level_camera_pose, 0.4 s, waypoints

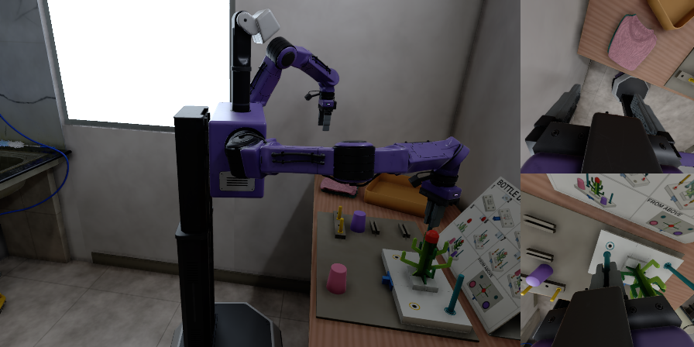R 522 472 857, 0 100 0, 36 0 -93, 11. L 306 347 1515, 0 100 0, 3 0 -100, 94. Base. Camera 639, 1 37 93, 100 -3 0
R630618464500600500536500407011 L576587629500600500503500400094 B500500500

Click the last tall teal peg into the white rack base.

R632624462500600500535500406000
